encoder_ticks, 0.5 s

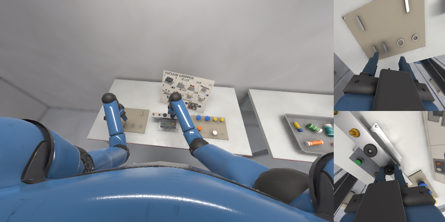R joints -26 23 76 0 -99 -36, 525 -2 116, 0 0 -100, 88 -48 0, 27. L joints 24 10 99 0 -109 -54, 457 383 143, 0 0 -100, -50 -87 0, 59. Torso joints 834. Base. Head 6 59. Camera 97 6 894, 51 5 -86, 10 -99 0
1756,2305,2914,2047,926,1643,27,2320,2163,3174,2047,809,1436,59,834,0,0,2048,2115,2721

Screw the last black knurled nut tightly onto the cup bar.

1755,2311,2905,2047,926,2317,0,2320,2164,3172,2047,809,1435,59,834,0,0,2048,2115,2721
